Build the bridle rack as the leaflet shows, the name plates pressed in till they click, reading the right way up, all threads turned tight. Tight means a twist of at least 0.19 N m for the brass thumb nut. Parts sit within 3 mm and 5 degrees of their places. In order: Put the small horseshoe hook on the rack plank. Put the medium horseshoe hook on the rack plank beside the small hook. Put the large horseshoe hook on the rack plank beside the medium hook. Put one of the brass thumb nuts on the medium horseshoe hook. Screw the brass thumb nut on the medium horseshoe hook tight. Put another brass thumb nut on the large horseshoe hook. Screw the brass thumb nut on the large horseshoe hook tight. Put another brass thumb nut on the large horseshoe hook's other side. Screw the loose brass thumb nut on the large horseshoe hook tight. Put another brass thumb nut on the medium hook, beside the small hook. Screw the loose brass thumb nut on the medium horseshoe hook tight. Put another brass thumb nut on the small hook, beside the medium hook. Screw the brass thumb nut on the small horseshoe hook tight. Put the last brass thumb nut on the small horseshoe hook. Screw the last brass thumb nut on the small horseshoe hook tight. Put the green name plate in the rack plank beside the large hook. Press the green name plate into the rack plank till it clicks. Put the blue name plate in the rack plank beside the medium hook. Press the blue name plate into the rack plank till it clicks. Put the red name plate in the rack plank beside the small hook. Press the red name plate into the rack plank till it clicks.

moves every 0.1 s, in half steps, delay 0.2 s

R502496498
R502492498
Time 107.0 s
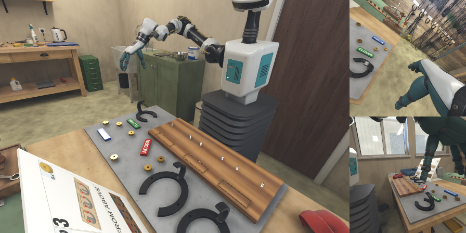C530 R450558477500600500418500443096t515488623i521606624m504606625r487607622l472604602e516507559

R502482498e502490502
R504468498500500502500e504470502
R504454498e506448500
R504444500e508430494
R502436500e513418489
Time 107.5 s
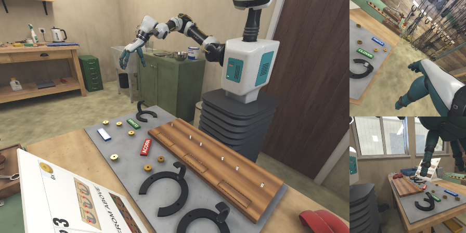C530 R450555477500600500418500443096t515488623i521606624m504606625r487607622l472604602e517503559

R502438498e513420489
R502444496e508430492
R502450496e504440494
R500454498e502446496
R500454498e502446496
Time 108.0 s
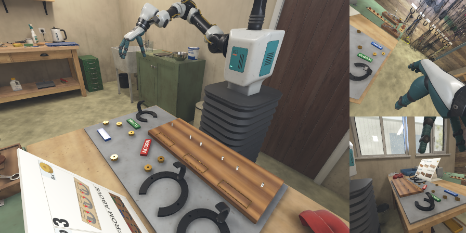C530 R451541477499600500418499443096t515488623i521606624m504606625r487607622l472604602e520484556

R500452498e502446496
R502450498e502448498
R502454498e500450498
R502452496e500450498
R500454498e500450498
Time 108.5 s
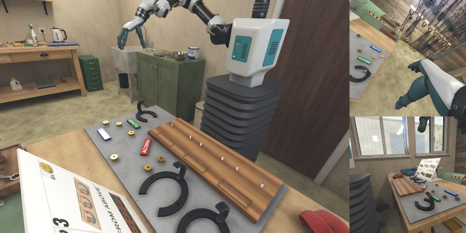C530 R451531477500600500418500443096t515488623i521606624m504606625r487607622l472604602e521469554

R500454498e498454500
R500454498e498452500
R502450496e500450498
R502452496e500452500
R502458498500500500500e496462504
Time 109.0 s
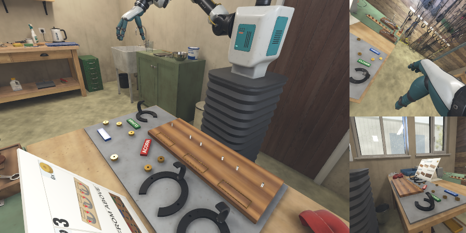C530 R450520477500600500418500443096t515488623i521606624m504606625r487607622l472604602e522455553

R502470498e492472508
R500482498e492486508
hold
hold
hold
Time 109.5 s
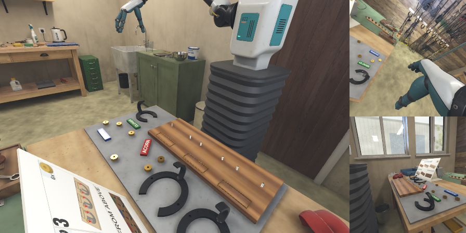C530 R450513477500600500418500443096t515488623i521606624m504606625r487607622l472604602e521445552

hold
hold
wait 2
R500496500
R500498502
R498498506
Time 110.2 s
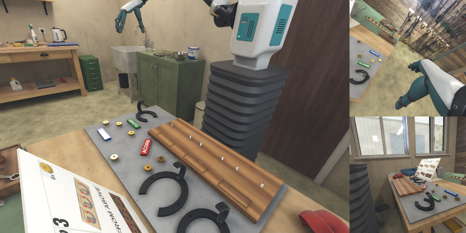C530 R450513477500600500418500443096t515488623i521606624m504606625r487607622l472604602e521446552

R496500508498500500500
R494500510498500502500
R493504512498500502500
R491506514498500502500
R491508516
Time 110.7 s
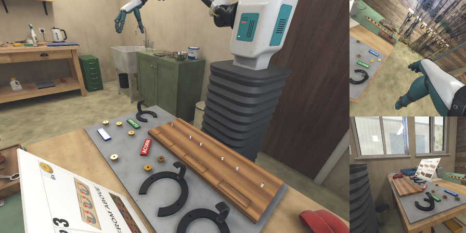C530 R449514479499600499418499443096t515488623i521606624m504606625r487607622l472604602e520450555

R489508515498500502500
R487510515498500502500
R487514515496500504500
R485516515496500504500
R485520515496500504500
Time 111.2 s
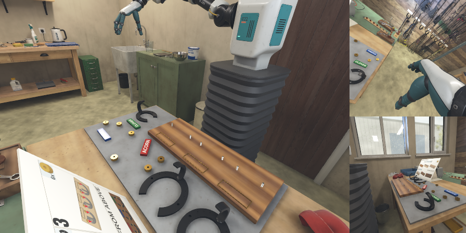C530 R446516483498600497418497443096t515488623i521606624m504606625r487607622l472604602e519461561

R483522513496500504500
R486526509
R486528507496500502500
R486532505496502502500e490604498
R486536499e490618494
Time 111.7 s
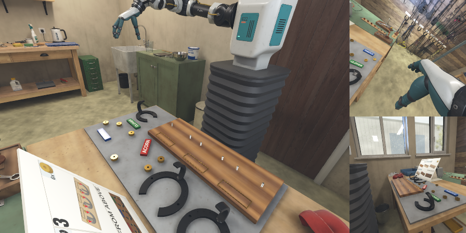C530 R442522487495600493418492443096t515488623i521606624m504606625r487607622l472604602e516481566

R488540495496500502500e493604482
R489538489496500500500e493606476
R493548484496500500500
R495544476496500498500
R497544470496498498500
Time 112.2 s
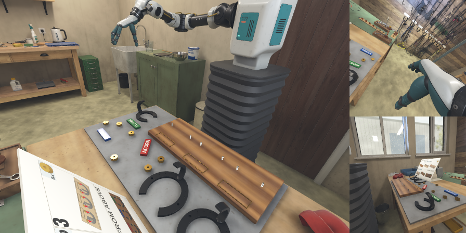C530 R439531487495599490418490443096t515488623i521606624m504606625r487607622l472604602e514506564

R498546464
R500544460498498500500
R502542452496498498500
R507540446
R511536442496498496500
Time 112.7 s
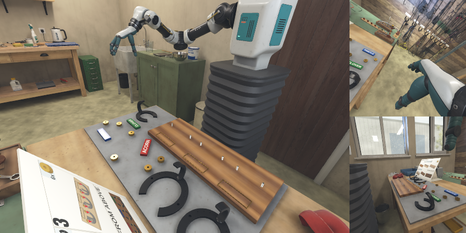C530 R438542481496599486418489443096t515488623i521606624m504606625r487607622l472604602e513531551

R515534437498496496500
R519532433498494494500
R522528429498494494500
R526524427498494494500
R530518427498492494500
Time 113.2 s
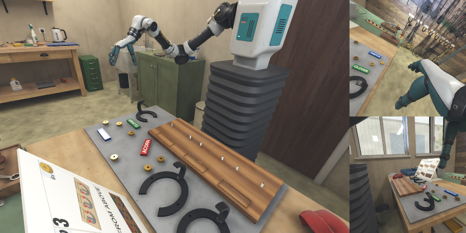C530 R440552467500599484420490441096t515488623i521606624m504606625r487607622l472604602e515549530

R534514428498492494500
R534510428498492494500
R536506428498492494500
R537502430500490494500
R537500434500490494500
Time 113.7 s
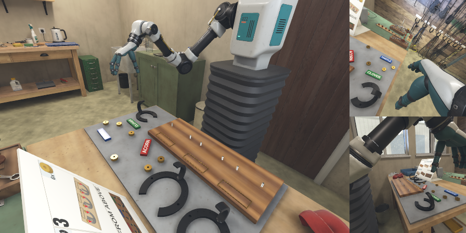C530 R447557450507598482423494437096t515488623i521606624m504606625r487607622l472604602e518557507

R537496438500490494500
R537494442498492494500
R537492448498492496500
R534492454500492496500
R530492459500492496500
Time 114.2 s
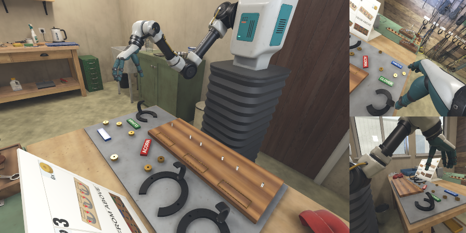C530 R455558435513598483428498431096t515488623i521606624m504606625r487607622l472604602e523559488

R528490463500494496500
R524492469500494498500
R519492475
R515494483500496498500
R510494491
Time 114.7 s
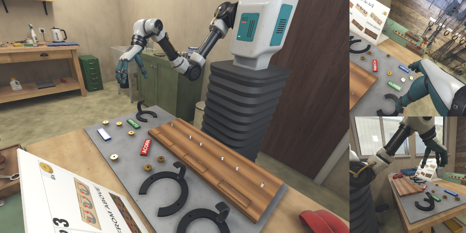C530 R462557425517597483432500427096t515488623i521606624m504606625r487607622l472604602e527558477

R506494494
R504496498
hold
hold
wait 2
R506494498
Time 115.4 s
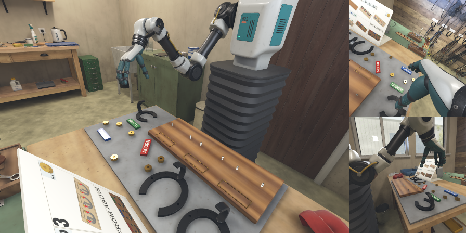C530 R464556423518597484433500426096t515488623i521606624m504606625r487607622l472604602e527558475

hold
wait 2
R499506518496500498500t500506501i500494501m500493500r500493500l500495503
R492520540492500494500t500512501i500488501m500488500r500488500l500491505
R482542575487500485500t500512501i500486501m500488500r500488500l500491504
R479560599483500481500t500513500i500488500m500488500r500488500l501490504
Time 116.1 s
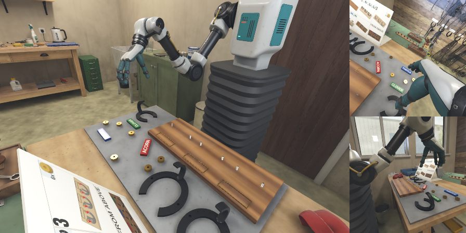C530 R464556423519597483433500426096t515489623i521604625m504605625r488605622l472603603e527558475

R477574611481500479500t500512500i500489500m500488500r500488500l501492503
R481580601481500479500t500512500i500489500m500488500r500488500l500484502
R493578564487502485500t500513500i500489500m500488500r500488500l500486501
R505572522t500511500i500488500m500488500r500488500l500490500
R512554493498500500500t500509500i500495500m500495500r500495500
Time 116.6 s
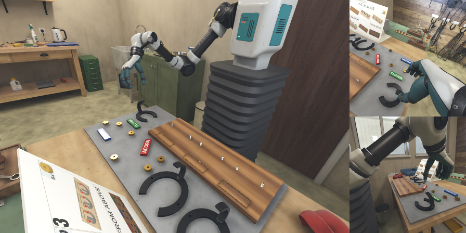C530 R459571444532590472433500425060t515509624i521583626m504585625r488585622l473587610e522560514

R513538487t500502500i500496500m500495500r500495500l500497500
R508518490t500502500i500498500
R506510496t501507499i500493499m500496500
Rt500502500i500499500m500499500
hold
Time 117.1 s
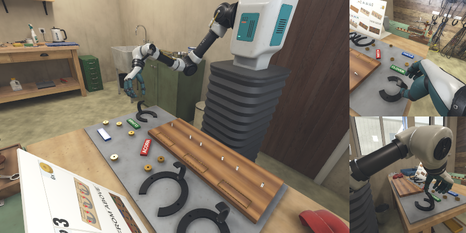C530 R461583446534588469433500426038t515520624i521573626m504573625r488573622l472575610e527562518

hold
hold
Rt500499500
R502498498
R504504496
R506514492500500498500
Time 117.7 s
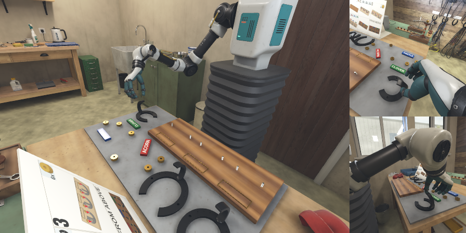C530 R461584446534589469433500426035t515522624i521572626m504572625r488572622l472575610e527562518

R515532487
R521544483
R525546487
R524538491
R520526497
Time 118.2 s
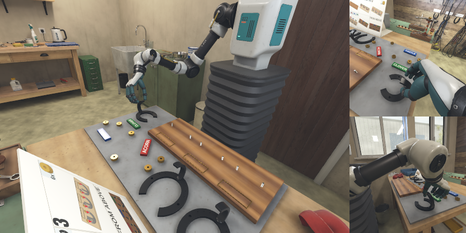C530 R463590444535588469433500426035t515522624i521572626m504572625r488572622l472575610e530564515

R516516499
hold
hold
hold
Rt500505500i500494500m500495500r500495500l500496500
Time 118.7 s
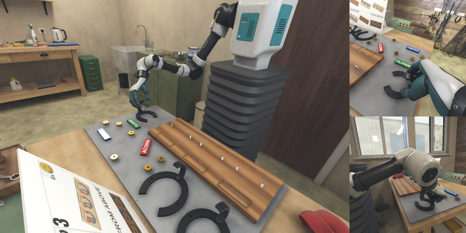C530 R466596443535588469433500426035t515522624i521572626m504572625r488572622l472575610e535567514

hold
Rt500505500i500494500m500495500r500495500l500496500
Rt500504500i500494500m500495500r500495500l500495500
Rt500504500i500494500m500495500r500499500l500495500
Rt500504500i500494500m500495500l500495500
Rt500504500i500494500m500495500l500494500
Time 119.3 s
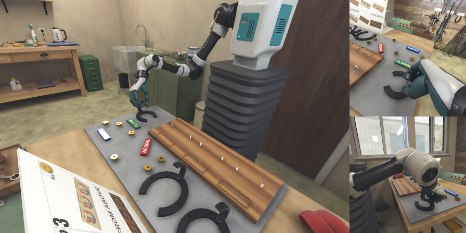C530 R466596443535588469433500426021t515528624i521563626m504565626r488566622l472568610e535567514

Rt500504500i500494500m500495500l500494500
Rt499504500i500499499m500495500l500494500
Rt499505500i500500499m500494500l500494500
Rt500505500m500494500l500494500
Rt500505500m500494500l500494500
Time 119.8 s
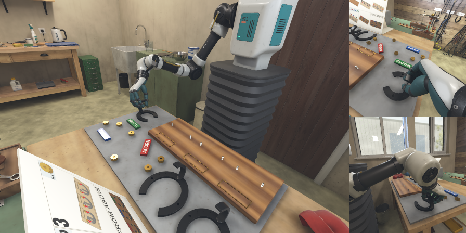C530 R466596443535588469433500426008t515534624i521557625m504557626r488567622l472559610e534567514

Rt500505500
Rt500505500
Rt500505498i500497499m500498499r500499500
Rt503522490i499487496m500494497r500496499
Rt506539476i498477490m501487493r500494498l501497500
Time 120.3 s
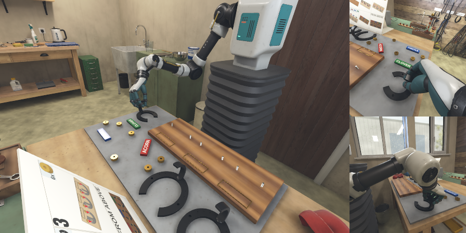C530 R466596443535588469433500426000t515541625i521558625m504551626r488567622l472553610e535567514

Rt509547462i498471484m502483490r501492497
Rt508544465i497470483m502486491r501493498
Rt508540468i496470482
Rt508538470i497469482r500495499l501499499
Ri497469481m502488493
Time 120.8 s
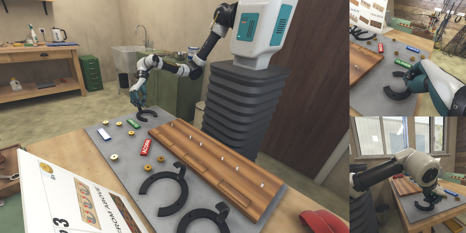C530 R466596443535588469433500426000t516551620i522556625m504546623r488562620l472550610e535567514

Rr500496499
R500494498r500496499l502499500
hold
hold
hold
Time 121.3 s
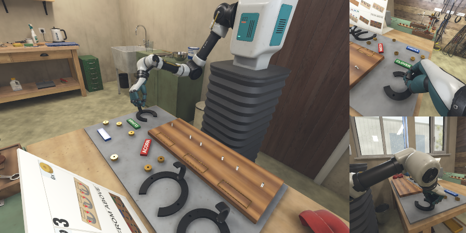C530 R466596443535588469433500426000t515550620i521556624m504546623r488560620l472549609e535567514

R504480500
R504460500
R504426500t508538471i497468481r500495499l503500499
R502400500
R502394500
R502408500t508537472r500495498l505500500
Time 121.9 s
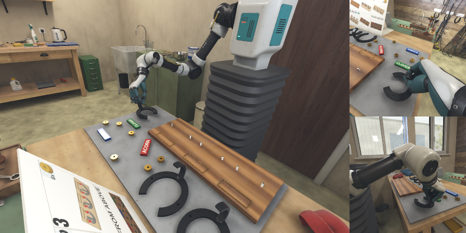C530 R466590443535588469433500426000t515551620i522556624m504546623r488559620l471549609e533566515

R504434500
R502454500
R502476500
hold
Rt507537473i497467480l506500499
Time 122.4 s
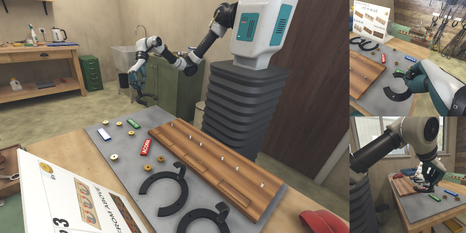C530 R467572443535588469433500426000t516551620i522556624m504546623r488558621l471549609e527562517

hold
hold
hold
hold
R504496498
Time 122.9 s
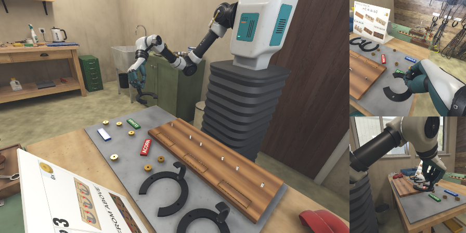C530 R466571443535588469433500426000t515551620i521556624m504545623r488558621l471549608e526562517

Rt507536473l507500500
hold
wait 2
Rt507536474i497467479m502489494r500495498l508500499 B498503503
B495508509
B492515516
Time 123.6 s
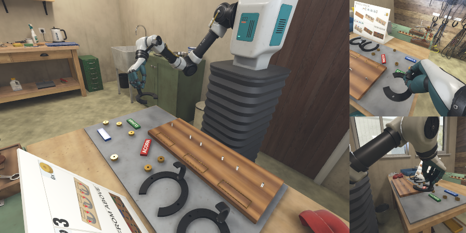C530 R467571443535588469433500426000t515550620i521556624m504545623r488558621l471549609e527562517

R508492496500500502500 B488521522
B485527529
B481533535
Rt507534476i497467479m502489493l508503501 B478537540
Rr500496499 B475541544
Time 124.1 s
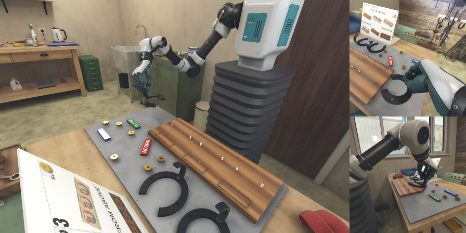C530 R477571431537588471438500422000t515551620i522555624m504545623r488556620l471547608e533562509

Rl508503501 B473544549
Rr500495498 B472547552
B470550555
Rt507533477r500495498 B468553557
Ri497466478 B467553558
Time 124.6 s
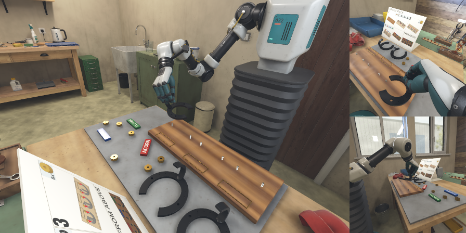C530 R507571403541588477451500413000t515552620i522555624m504545623r488556621l472546608e550562489

B467553559
Rr500494497 B468553558
B469552556
Rt508533476l508504501 B470550554
B471547552
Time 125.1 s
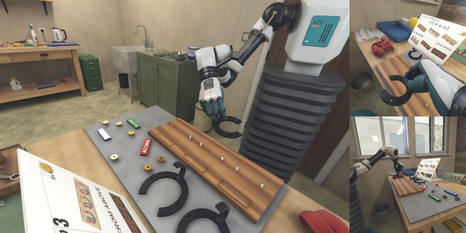C530 R548571377544588485468500405000t515552620i522555624m504545623r488555621l472546608e576562468

B473543548
B476540543
Rr501494497 B479536538
B482531533
Ri497466477 B485525528
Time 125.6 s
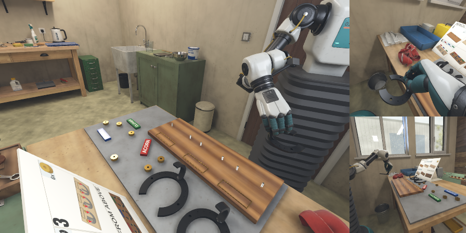C530 R595571358546588494488500401000t515552620i522555624m504545623r488555621l472545608e602562454

B489519521
B493513514
B496507507
hold
hold
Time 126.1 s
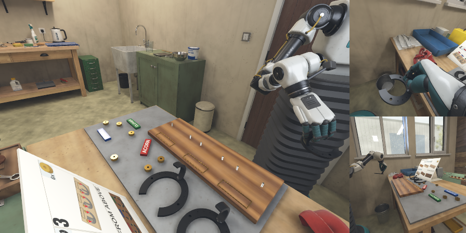C530 R618571353547588498497500400000t515552620i522555624m504545623r488555621l473545608e616562449

hold
hold
Ri497465477
hold
hold
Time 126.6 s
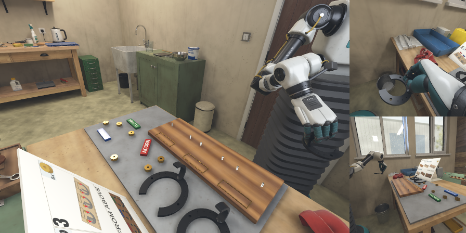C530 R619571353547588499497500400000t515552620i522555624m504545623r488555621l473545608e617562448

hold
R500494502500502500500m501489492
R494494500500510500500i497465476
R486496499500524502500
R472498499500542502500m501489493
